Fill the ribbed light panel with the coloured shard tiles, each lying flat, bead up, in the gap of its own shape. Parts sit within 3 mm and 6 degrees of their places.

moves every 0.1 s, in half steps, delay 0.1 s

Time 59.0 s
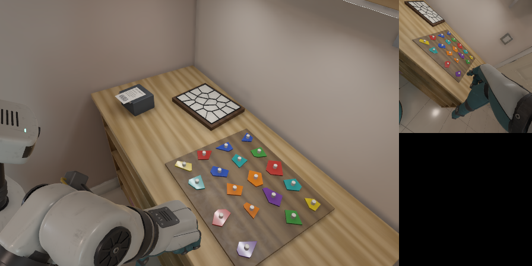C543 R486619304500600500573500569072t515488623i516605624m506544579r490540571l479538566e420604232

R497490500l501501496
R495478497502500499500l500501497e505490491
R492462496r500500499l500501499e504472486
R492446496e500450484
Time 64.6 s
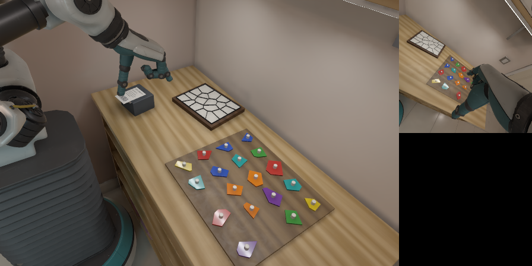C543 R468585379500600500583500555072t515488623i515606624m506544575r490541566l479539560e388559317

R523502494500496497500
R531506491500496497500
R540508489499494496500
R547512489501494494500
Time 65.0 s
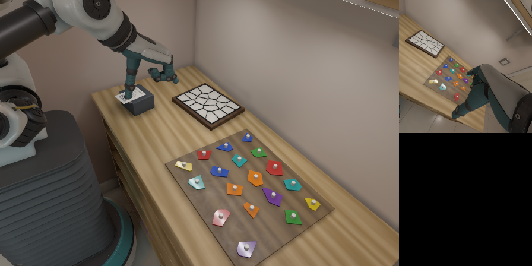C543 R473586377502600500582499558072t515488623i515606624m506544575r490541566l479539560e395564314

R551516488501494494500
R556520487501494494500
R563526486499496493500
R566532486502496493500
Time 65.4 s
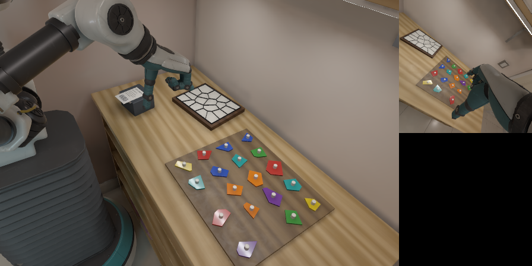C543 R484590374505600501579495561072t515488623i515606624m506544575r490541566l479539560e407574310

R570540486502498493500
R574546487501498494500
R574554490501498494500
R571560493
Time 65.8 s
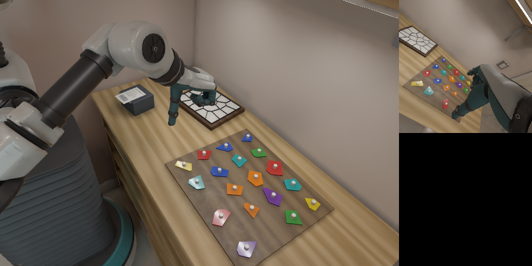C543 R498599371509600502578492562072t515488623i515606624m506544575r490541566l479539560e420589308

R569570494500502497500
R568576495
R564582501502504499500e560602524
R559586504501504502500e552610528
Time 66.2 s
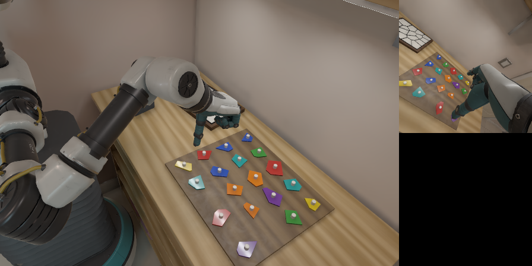C543 R510612370510599503578490562072t515488623i515606624m506544575r490541566l479539560e430603310

R552590508501504502500e550606537
R546590510500504503500e538592539
R538592513498506504500
R531588514498506504500
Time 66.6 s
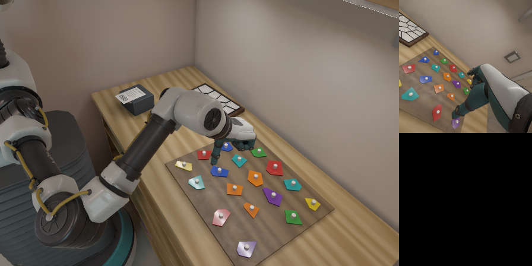C543 R521630371508600504580491560072t515488623i515606624m506544575r490541566l479539560e439623316

R524586517497504505500
R518582516497504505500
R512572519497504505500
R508566517497504505500
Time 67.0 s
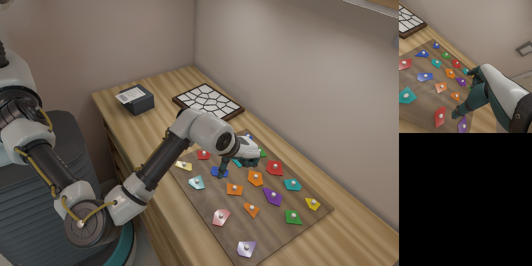C543 R527649374504600502582495557072t515488623i515606624m506544575r490541566l479539560e444641326

R504556518
R501548514498502504500
R499536511
R497524510498502501500
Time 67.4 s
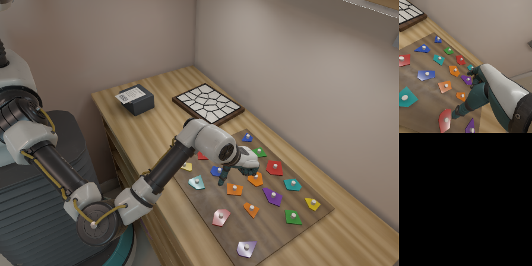C543 R528661377501600501583499556072t515488623i515606624m506544575r490541566l479539560e444649331

R498512507498502501500
R498502504
hold
hold
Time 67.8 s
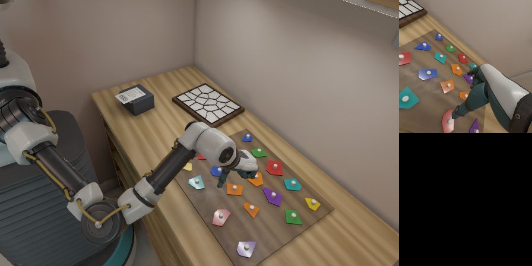C543 R529664378500600500584500555072t515488623i515606624m506544575r490541566l479539560e444651333

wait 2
R496496501
R493494501
hold
R496492501
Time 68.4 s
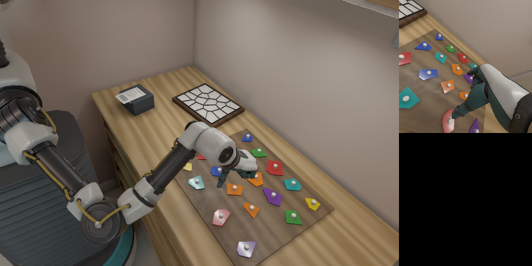C543 R528663378500600500584500555072t515488623i515606624m506544575r490541566l479539560e444650332

hold
hold
R498496501t500501500i500499500
R502496503500510500500t500512501i500489501
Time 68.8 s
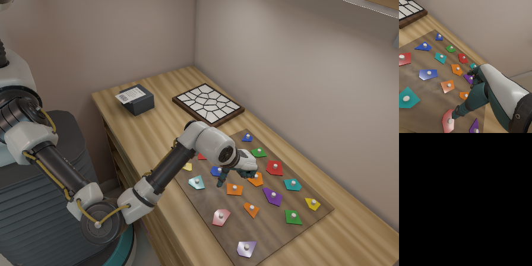C543 R528663378500600500584500555072t515488623i515605624m506544575r490541566l479539560e444650332

R508496504500522500500t500512501i500488501
R515498506500538500500t500515501i500485501
R521496507499548498500t500513500i500486500
R522496508499556498500t500513500i500487500
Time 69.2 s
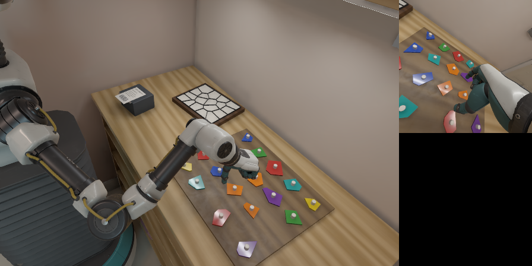C543 R531663379500600500594500535045t515505625i515587625m506544575r490541566l479539560e446656341

R519496508499562498500t500513500i500488500
R516496508500566500500t500512500i500488500
R512496506500568500500t500510500i500488500
R509496505498568501500t500509500i500490500
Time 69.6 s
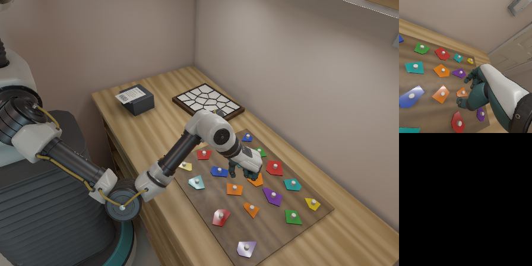C543 R535663380500600501600500494023t515520624i516571625m506544575r490541566l479539560e450662359

R505498506497568500500t500508500i500496500
R502498509497566500500t500503500i499497500
R497502510497566500500t500503500
R493506511497568500500t500503499i500495499m500500499r500500499l500500499
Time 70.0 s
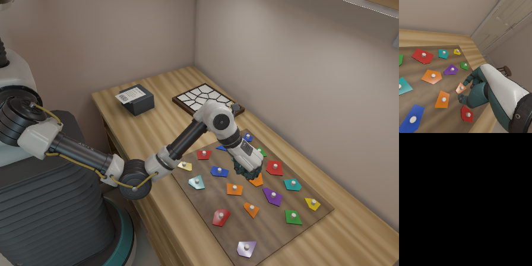C543 R536663381500600501590500456014t515526625i515567625m506544574r490541566l479539560e452663372

R491512512499568498500t500501500i500499500m500500499r500499500l500500499
R488520514500566500500t500501500m501500500l500499500
R484532515500564500500m500500501l500500501
R481554518498560501500
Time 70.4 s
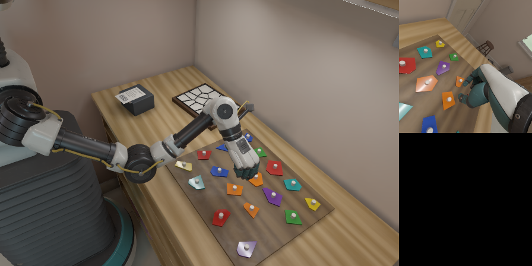C543 R535668384500600501557500418011t515528624i515565625m507543574r490540566l479539560e453661388

R482570516498552501500r500501500
R486570511500534500500
R491556505500518500500
R496532501
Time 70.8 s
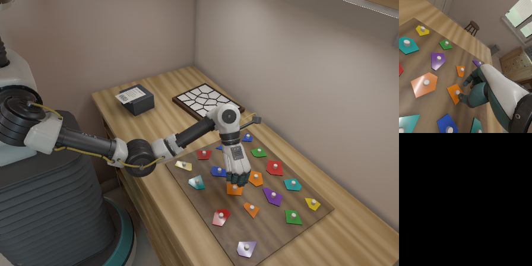C543 R532680386500600500535500406011t515528624i515565625m506543574r490540566l479539560e451662392

R496512501
hold
R498498501
hold
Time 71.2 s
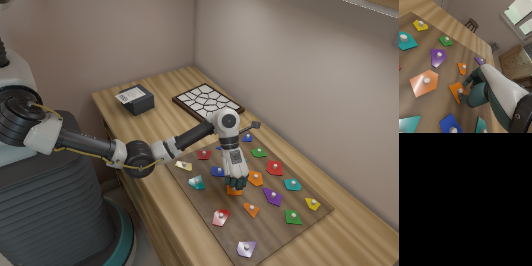C543 R532683386500600500534500406011t515528624i515565625m506543574r490540566l479539560e450663392

hold
hold
R496510498
R496522498t500505500i501495500
R496524498
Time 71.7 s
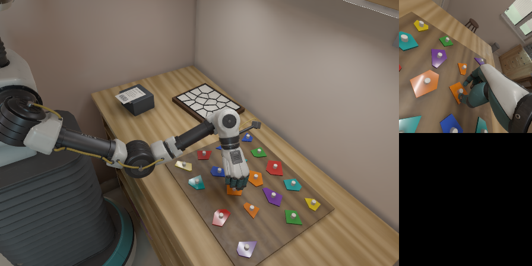C543 R532685386500600500534500406011t515528624i515565625m506543574r490540566l479539560e450664392

R496514501t499505500i500495500
Rt500504500i500495500
R496500501t500504500i500495500
Rt500501499i500498499
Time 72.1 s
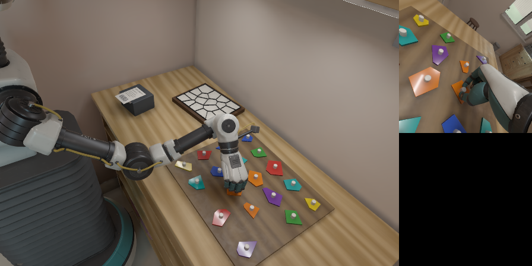C543 R532688386500600500534500406003t515533625i516560626m506544575r490540566l479539560e449665392

Rt501504498i501496498m500500498r500500498l500500498
Rm500500497r500500497
Rt501506499i501495499l501500497
Rt500506499m500500497r500500497
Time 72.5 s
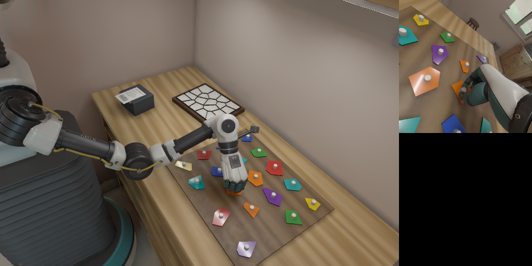C543 R532688386500600500534500406003t515534624i516559625m506544572r490540564l478539558e449665392

R498490501t500505499m500500497l500501498
R498480501
R498460507499494498500m500500498r500501498l500501498
R496438521499486498500
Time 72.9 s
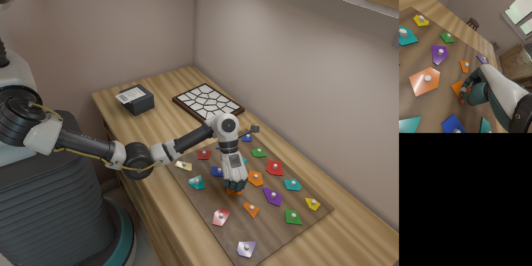C543 R532687386500600500534500406002t515534624i516559626m506544570r490540562l479540556e449665392

R491432547500470500500
R490442574500452500500
R487464594500438500500
R488484598500434500500
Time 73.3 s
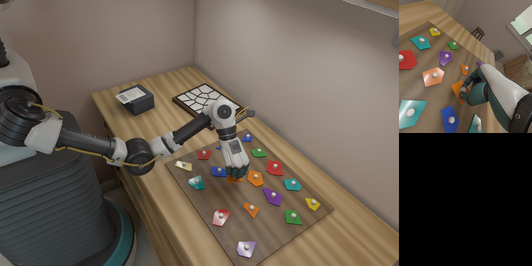C543 R531675396500600500555500417002t515534624i516559626m506544569r491541560l479540555e448664398

R488494598500434500500
R489496600502432499500
R488496601502432499500
R487496600502434499500
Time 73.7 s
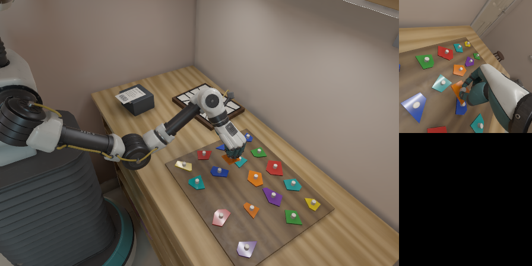C543 R530675413500600500583500444002t515534624i516559626m506544569r491541560l479540555e444667404

R487498600500434500500
R488496598500434500500
R488496598500434500500
R488496598502434499500
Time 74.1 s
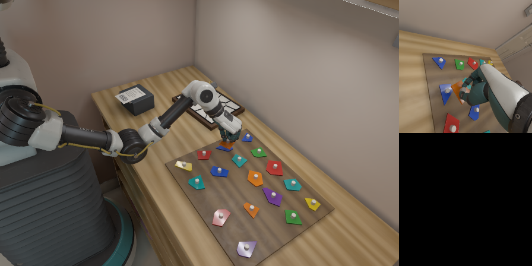C543 R528675435500600499600500492002t515534624i516559626m506544568r491541560l479540555e439667412

R488496598502434499500
R488496598502434499500
R488496601500432500500
R488496598501434502500
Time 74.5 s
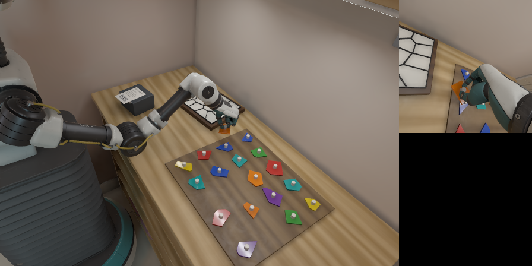C543 R526675454500600500593500536002t515534624i516559626m506544568r491541560l479540555e439663418

R488496598501434502500
R488496598502434499500
R489498595502436499500
R488502588502440499500
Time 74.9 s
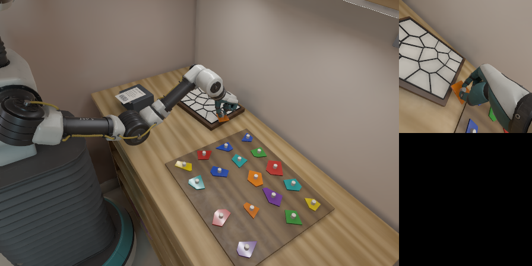C543 R524675474500600500569500573002t515534624i516559626m506544568r491541560l479540555e442652424

R490508569500454500500
R492512545500468500500
R496510524500482500500
R496506508
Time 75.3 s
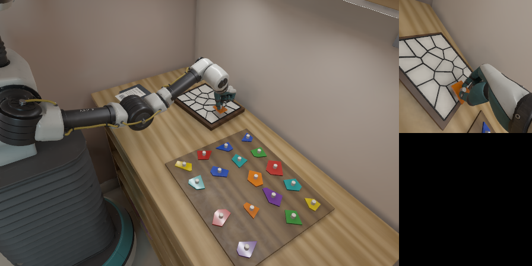C543 R523677486500600499546501589002t515534624i516559626m506544568r491541560l479540555e445643427

R497502502
hold
hold
R496496498
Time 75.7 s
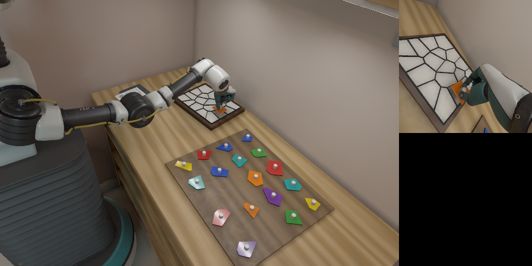C543 R523678487500600500543500590002t515534624i516559626m506544568r491541560l479540555e445642427

hold
hold
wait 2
R499508498500504500500
R498518497501508502500
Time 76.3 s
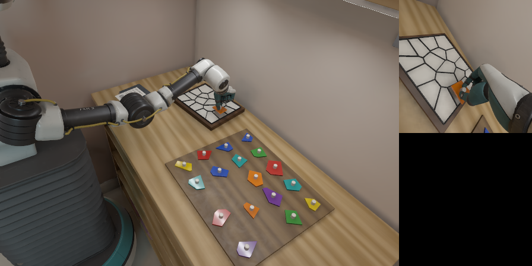C543 R523678487500600500543500590002t515534624i516559626m506544568r491541560l479540555e445642427

R498522497501508502500t502505499
R498516497
R497508500
R496508501t500504499i500496499
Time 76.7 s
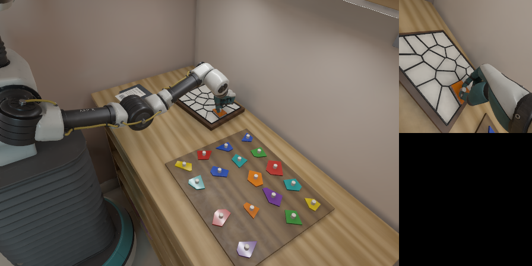C543 R523682486500600500547500588002t516534624i516559626m506544568r491541560l479540555e445644427

R496504501t500501500i500499500
Rt500499500i500501500
Rt500496500i500503500
R497496500
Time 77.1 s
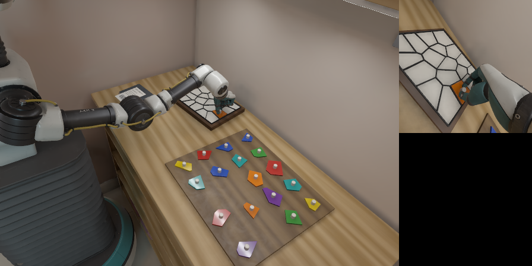C543 R523684486500600500547500588004t515533625i516560626m506544568r491541560l479540555e444645427

hold
Rt500501500m500500502r500500502l500500502
Rt500501500
R497488500t500498500i499503500m500500502r499500503
R497472500m500500502l500500502
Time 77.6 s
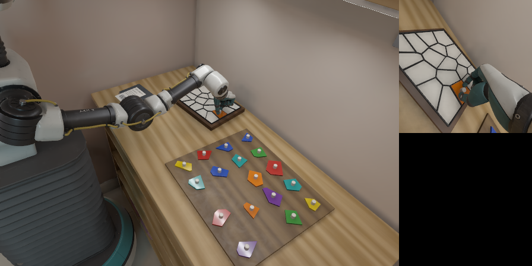C543 R523684486500600500547500588007t515531624i516562626m506544570r491541562l479540556e444645427

R504462486m500500502r500500502
R519462460m500500502r500500502
R536472429499502498500m500500502l500499501
R549480403499504498500r500499501
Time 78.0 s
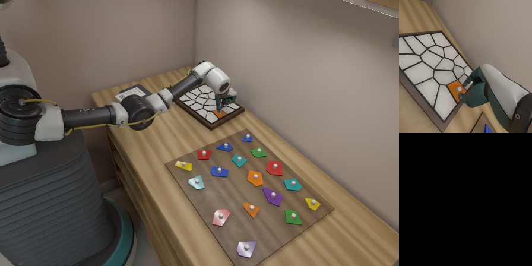C543 R526678482500600500547500588011t515529624i515565626m506544573r490541565l478540558e447644423

R550490389500506500500r500499501
R548494383500508500500i500500499m500500501l501500501
R543496380500512500500l501500501
R536496378500518500500
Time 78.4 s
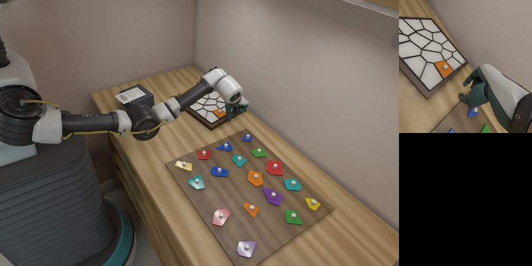C543 R536677461500600500551500586010t515529624i515565625m506544574r490540566l479539559e453647411

R528496374500522500500i500501500
R518496374500526500500
R512496373500532500500
R505496374500538500500
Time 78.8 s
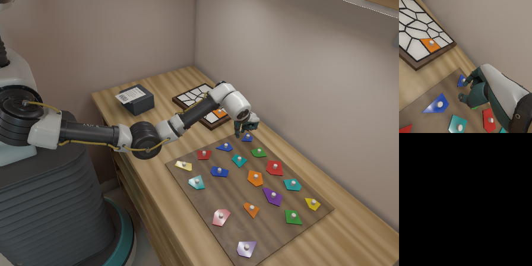C543 R541677439500600500562500579011t515529624i515565625m506544574r490540566l479539560e455653400

R498496372500544500500
R490498371498550501500
R481496375498556501500
R475496377500562500500
